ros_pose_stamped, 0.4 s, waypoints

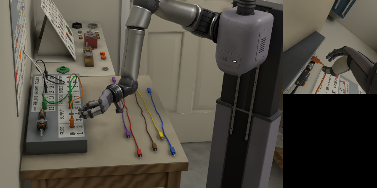R 630 -246 980, 75 -61 -26, 65 75 12, 25, tips 11 21 104, 20 59 105, 6 59 105, -8 35 52. Base. Camera 1588 753 1700, -71 -56 -42, -64 77 5
pose: {position: {x: 0.6299, y: -0.2457, z: 0.9798}, orientation: {x: 0.312, y: 0.731, z: -0.167, w: 0.584}}
gripper: {position: 0.0248}
thumb: {thumb_x: 0.0114, thumb_y: 0.0213, thumb_z: 0.1044}
index: {index_x: 0.0198, index_y: 0.0586, index_z: 0.1055}
middle: {middle_x: 0.0056, middle_y: 0.0588, middle_z: 0.1053}
ring: {ring_x: -0.0082, ring_y: 0.0345, ring_z: 0.0520}
base: {forward: 0.0000, left: 0.0000, turn_left: 0.000}

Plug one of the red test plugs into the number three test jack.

pose: {position: {x: 0.5505, y: -0.2690, z: 1.0247}, orientation: {x: 0.127, y: 0.765, z: -0.132, w: 0.618}}
gripper: {position: 0.0233}
thumb: {thumb_x: 0.0121, thumb_y: 0.0218, thumb_z: 0.1043}
index: {index_x: 0.0198, index_y: 0.0565, index_z: 0.1054}
middle: {middle_x: 0.0056, middle_y: 0.0583, middle_z: 0.1054}
ring: {ring_x: -0.0082, ring_y: 0.0340, ring_z: 0.0540}
base: {forward: 0.0003, left: 0.0002, turn_left: 0.001}
